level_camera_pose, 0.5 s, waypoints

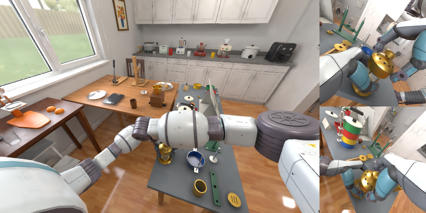R 36 577 374, 1 100 0, 96 -1 28, 75, tips 19 10 153, 32 108 155, 6 104 154. L 39 648 374, 6 40 -91, -100 0 -6, 49, tips 21 -21 153, 30 -88 153, 6 -92 154. Base. Camera 700, 0 59 81, 100 0 0
R509644343501600500596499528075t500500500i500500500m500500500 L510662344506540409400500494049t500500500i500500500m500500500 B500500500

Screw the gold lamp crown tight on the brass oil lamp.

R509627343501600500596499528102t502487500i498513500m500515500 L509660350506540409400500494081t500515500i500479501m500482500
